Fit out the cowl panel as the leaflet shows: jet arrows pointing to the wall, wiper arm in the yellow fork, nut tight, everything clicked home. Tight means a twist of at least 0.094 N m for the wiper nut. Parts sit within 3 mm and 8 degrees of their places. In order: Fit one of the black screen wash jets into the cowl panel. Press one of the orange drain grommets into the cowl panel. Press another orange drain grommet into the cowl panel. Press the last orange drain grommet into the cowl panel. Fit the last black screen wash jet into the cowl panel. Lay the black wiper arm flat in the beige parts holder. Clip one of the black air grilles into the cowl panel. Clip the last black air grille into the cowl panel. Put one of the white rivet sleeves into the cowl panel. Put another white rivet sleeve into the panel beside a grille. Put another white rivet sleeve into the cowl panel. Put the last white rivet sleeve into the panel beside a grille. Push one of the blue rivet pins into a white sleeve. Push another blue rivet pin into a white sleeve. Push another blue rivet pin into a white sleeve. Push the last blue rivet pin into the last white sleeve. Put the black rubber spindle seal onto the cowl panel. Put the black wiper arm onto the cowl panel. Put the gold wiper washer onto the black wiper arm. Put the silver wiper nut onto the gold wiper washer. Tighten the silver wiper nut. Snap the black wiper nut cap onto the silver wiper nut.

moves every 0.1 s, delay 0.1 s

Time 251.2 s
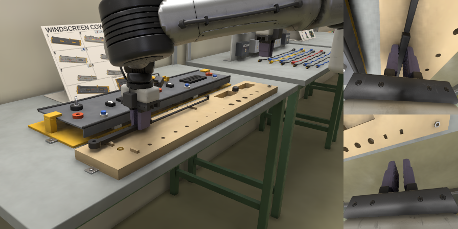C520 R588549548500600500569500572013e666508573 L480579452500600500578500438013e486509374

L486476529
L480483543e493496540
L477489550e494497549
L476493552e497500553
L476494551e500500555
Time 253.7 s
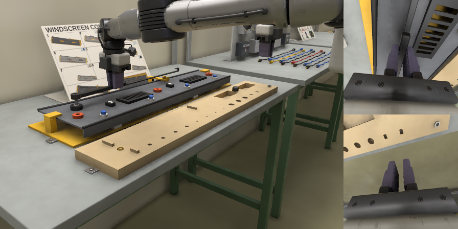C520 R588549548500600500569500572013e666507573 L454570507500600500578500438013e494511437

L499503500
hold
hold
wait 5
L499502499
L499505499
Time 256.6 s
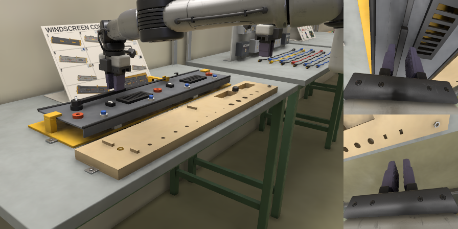C520 R588549549500600500569500572013e666508573 L455570505500600500581500441023e492510434

L511498445500473499500
L511501443500471499500
L511502443500470499500e492495439
L511503442500470499500e497496439
L511502442500470499500e501497441
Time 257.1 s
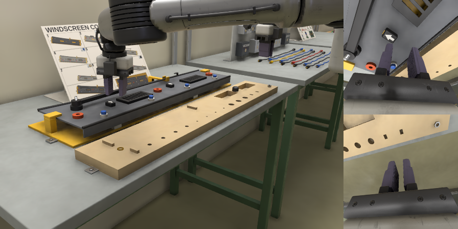C520 R588549548500600500569500572013e666507573 L460568475500600500600500490031e483507395

L511502442499470499500
L511502443499470500500
L511503443500470500500
L511503443500470499500
L510503444500471499500
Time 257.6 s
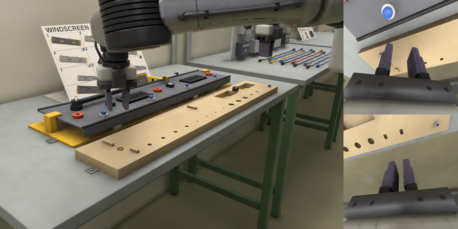C520 R588549548500600500569500572013e666507573 L466569445500600500590500543031e488505365

L510503448500472500500
L508506458500475500500
L506507470500479499500
L503505484500488499500
hold
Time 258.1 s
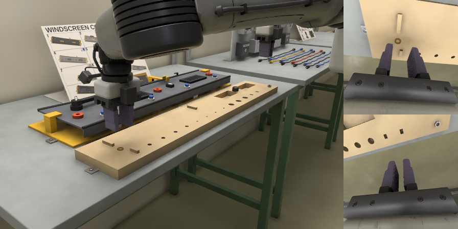C520 R588549548500600500569500572013e666507573 L470571424500600500565500576031e495504349

L500500500499500500500
hold
hold
L500510500
L500519500
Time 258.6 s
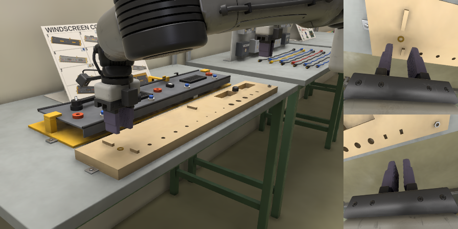C520 R588549548500600500569500572013e666507573 L470572423500600500562500578031e495504349

L500524500
L500523500
L500520500e497503506
L500516500
L500508500
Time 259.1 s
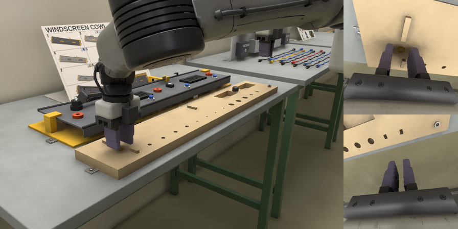C520 R588549548500600500569500572013e665508573 L470583423500600499562500578031e494506352

hold
hold
hold
L500501500500500500469
hold
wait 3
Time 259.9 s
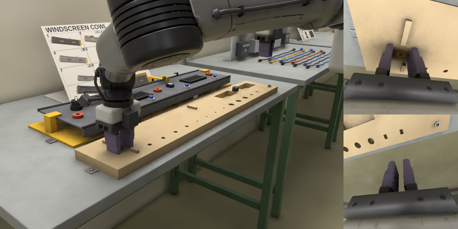C520 R588549548500600500569500572013e665508573 L470584423500600500562500578031e494506351

hold
hold
hold
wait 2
L500484500
L499469502
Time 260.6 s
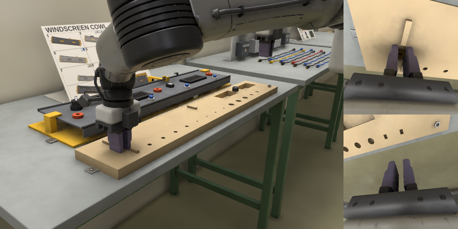C520 R588549548500600500569500572013e665508573 L470584423500600500562500578014e494506351

L491467512
L482476523
L474484535
L470489540
L469493542e483502546
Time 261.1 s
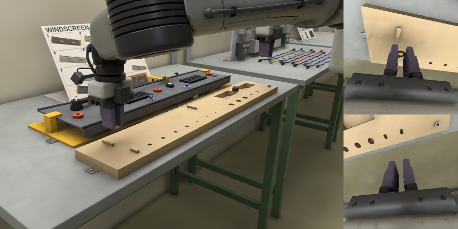C520 R588549548500600500569500572013e665508573 L462571433500600500562500578014e489506362

L468494543
L468494543
L468494542
L468494542
L468494542
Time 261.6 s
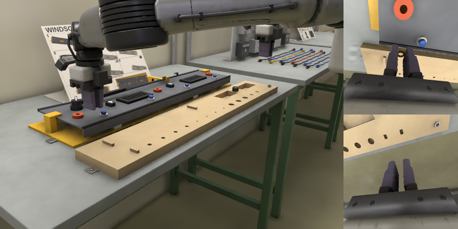C520 R588549548500600500569500572013e665507573 L447568453501600500562500578014e484507382

L470495541e500498558
L472496538
L476496531
L482497523
L490498512
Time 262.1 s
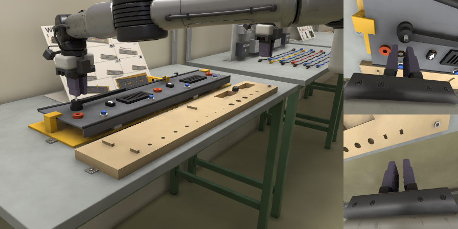C520 R588549548500600500569500572013e665508573 L432565473501600500562499578014e485507412

L496500504
hold
hold
L500506499
L500511500
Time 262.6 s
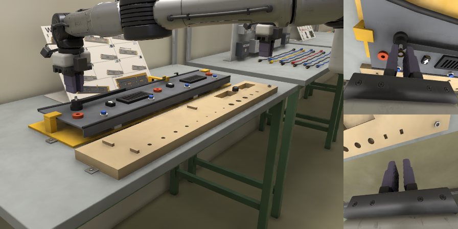C520 R588549548500600500569500572013e665508573 L430565477500600500562500578014e487508419

L500513500
L500510500
hold
L499502500
hold
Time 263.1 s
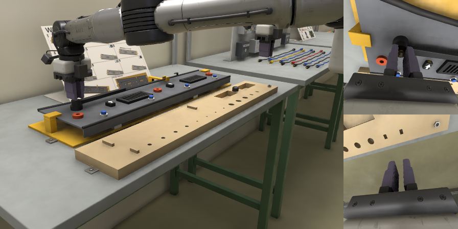C520 R588549548500600500569500572013e666508573 L430570477500600500562500578014e487510420

hold
L499503500
L499505500500500500514
L499505500500500500510
hold
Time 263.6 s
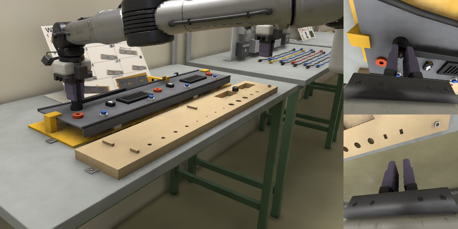C520 R588549548500600500569500572013e665508573 L430571477500600500562500578014e488511421

hold
hold
hold
L501500500
hold
hold
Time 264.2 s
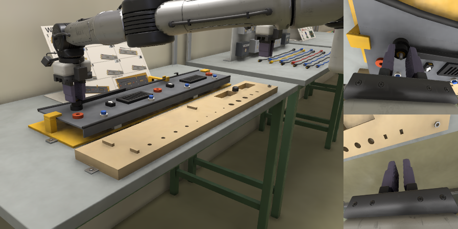C520 R588549548500600500569500572013e665508573 L430571477500600500562500578024e488511421

hold
L500492500
L502484501500499500504
L515481505500496500500
L531484510500493500500
L544492514500491500500e495492475
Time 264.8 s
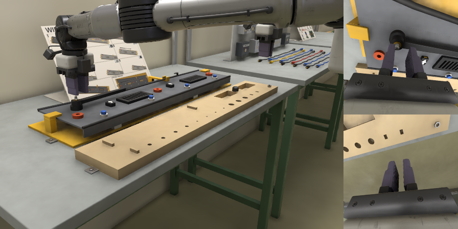C520 R588549548500600500569500572013e666508573 L434565478500600500559500580025e486508418

L550499516500489500500e496496484
L553502518500488500500e498500490
L554503518500488499500e499500495
L554503517500488499500
L553503517500488499500
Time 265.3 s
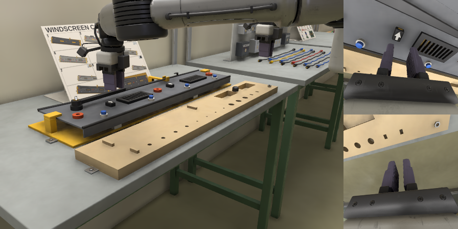C520 R588549548500600500569500572013e666508573 L463565487500600500540500592028e484507410

L553503518500488500500
L554504518500488500500
L554504518500488499500
L553504518500488499500e504502516
L553503518500488500500
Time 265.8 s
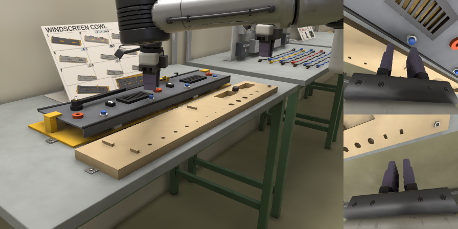C520 R588549548500600500569500572013e665508573 L490567496500600500519500598028e486509416

L552502518500488500500
L553503517500488499500
L553503517501488499500
L553503517500488500500
L552503517500488500500e514506532
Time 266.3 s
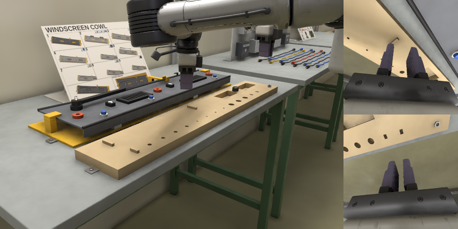C520 R588549548500600500569500572013e665508573 L515568504500600500500500600028e489512426

L551504517500488500500e515505531
L548504516500489500500
L538506513500490500500
L527507509500492499500
L514506504500495499500
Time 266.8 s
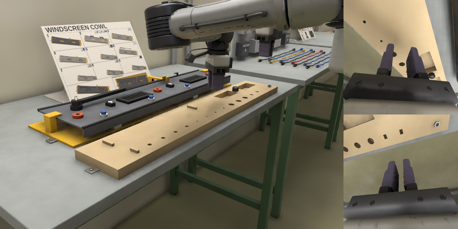C520 R588549548500600500569500572013e665507573 L539571512500600500480500598028e497515441

hold
hold
hold
B500499499
B500492491
B502479477
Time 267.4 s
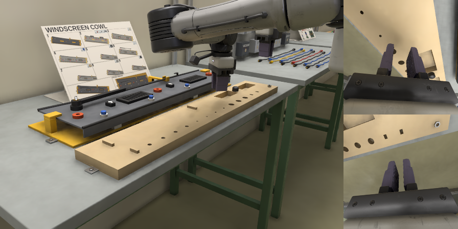C520 R588549548500600500569500572013e667507573 L541572513500600500477500597028e500517445

B504464461
B506451447
B508443438
L502500501 B511440434
B514442436
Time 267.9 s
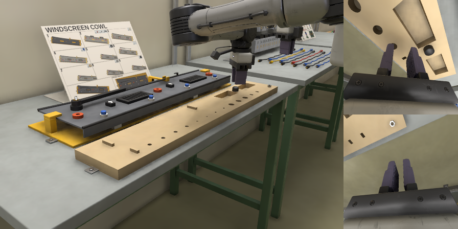C520 R618549568500600500579500561013e698507580 L566572540500600500492500600028e514517477

B515449442
B514459452
B511472466
B506487483
hold
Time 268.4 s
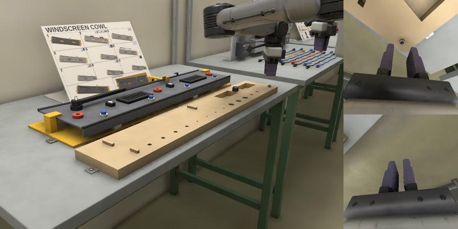C520 R660549590500600500590500544013e741507586 L604572573500600500512500599028e540517522

hold
hold
hold
hold
hold
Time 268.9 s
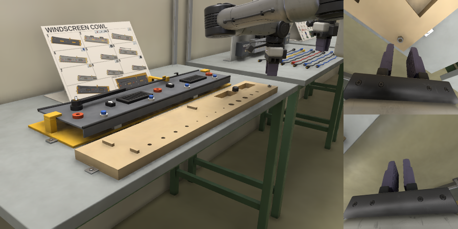C520 R659549589500600500590500544013e740507586 L603572572500600500512500599028e539517521

hold
hold
hold
L500504499500506500500
L499509498500511500500
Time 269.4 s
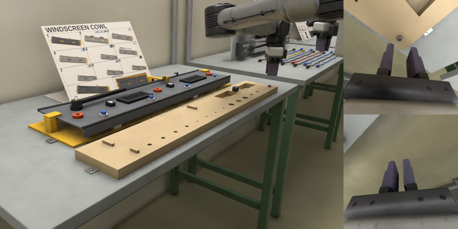C520 R659549590500600500590500544013e740507586 L603572572500600500512500599028e540517521

L499511498500514500500
L499512499500513500500
L499516499500509500500
L500520499
L501519500
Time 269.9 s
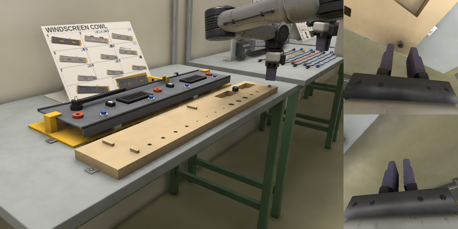C520 R659549590500600500590500544013e740507586 L602579571500600499532500595028e540521521

L500516500
L499509500
hold
L500500500
L500500500501500500472
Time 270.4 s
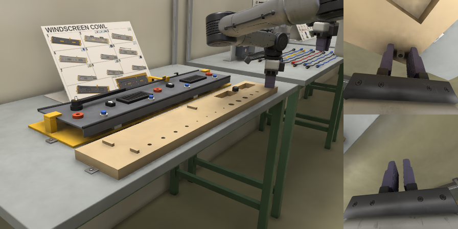C520 R659549589500600500590500544013e740507586 L602584571500600500532500595028e541523520

hold
hold
hold
hold
hold
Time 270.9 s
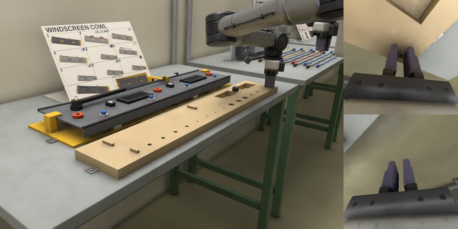C520 R659549589500600500590500544013e740507586 L602584571500600500532500595013e540523520

hold
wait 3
L500484500
L498469499500499500500e494481502
L485468493500494500500e483479493
L470477484499489500500
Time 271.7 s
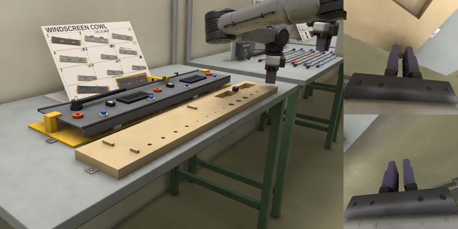C520 R659549589500600500590500544013e740507586 L602578571500600501531499595012e539520520

L457487476499484500500
L451493472499481500500
L449498472500479500500
L450498472500479500500e467494456
L450498472499480500500e470492455
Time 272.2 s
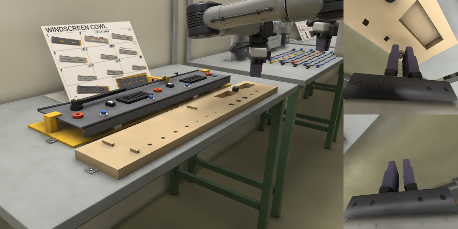C520 R659549589500600500590500544013e740507586 L578571558500600501499499600012e518515499

L449498472499480500500e473493453
L449498472500480500500e476495450
L449499472500479500500e480493451
L450498472500479500500
L449498472500479501500
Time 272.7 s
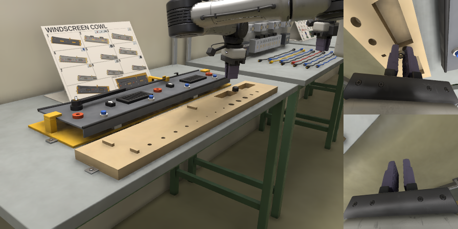C520 R659549589500600500590500544013e740507586 L552570544501600500462500593012e506511473

L449498472499480501500
L449498472499480500500
L450498472500480500500
L449498472500480500500
L449498472500479500500
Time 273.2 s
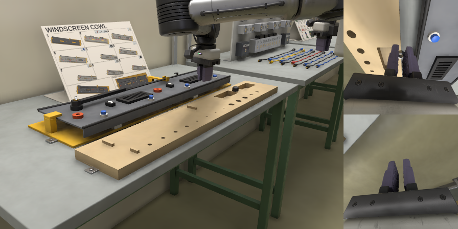C520 R659549590500600500590500544013e740507586 L528569531500600500434500575012e503508454

L449498472500479500500e500488465
L449498472500480501500
L450497472500480501500
L450497472500479500500
L450498472500479500500
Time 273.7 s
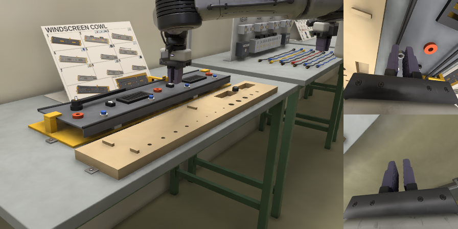C520 R659549589500600500590500544013e740508586 L501567516500600500411500546012e503504436

L449498472500480500500
L449498472500480500500
L449498472500480501500
L449498472499479501500
L450498472499479501500
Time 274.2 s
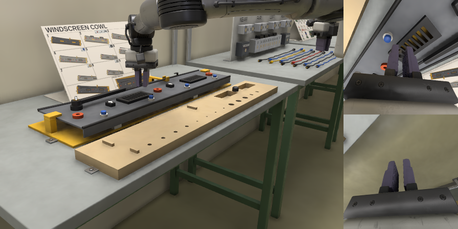C520 R659549589500600500590500544013e740508586 L472566500500600500400500506012e505502427

L450498473500480500500e499496503
L449498473500480500500e499498508
L449497473500480501500
L451498473500480501500
L453498475500480501500
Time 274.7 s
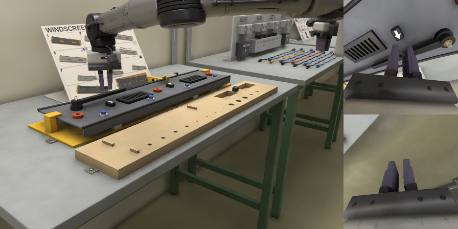C520 R659549589500600500590500544013e740508586 L448565486501600500404501473012e504502430

L461499480499482501500
L471499485499486501500
L485500492500492500500
L495500498500497500500
hold
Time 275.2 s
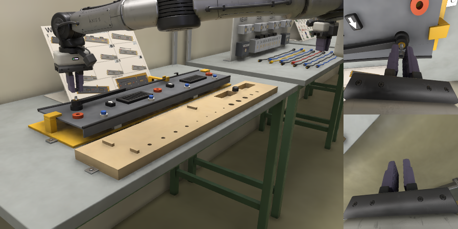C520 R659549590500600500590500544013e740507586 L430564477500600501415501447012e503505442

hold
hold
L500506500
L500511500
L500511500
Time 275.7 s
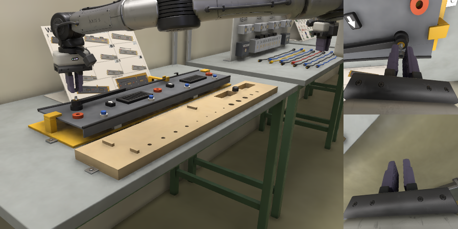C520 R659549589500600500590500544013e740507586 L430566477500600500415500447012e503506443

L500508501
L500506500
L500505500
L500503500
hold
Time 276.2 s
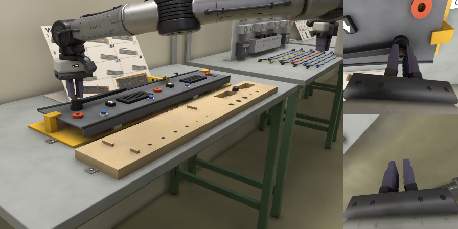C520 R659549589500600500590500544013e740507586 L430569477500600500415500447012e503507444

hold
L500501501500522500500
L500501501500545500500
L500501501500556500500
L500501501500556500500e500499501
L500501501500556500500
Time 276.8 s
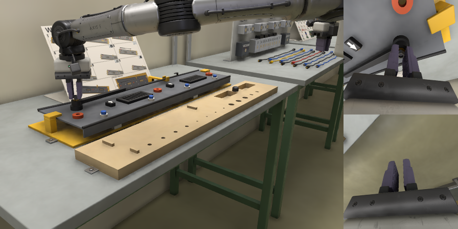C520 R659549589500600500590500544013e740508586 L430569477500600500400500494012e503508444

L500501501500556500500
L500501501500557500500
L500501501500557500500
L500501501500556500500
L500501501500556500500e499499501
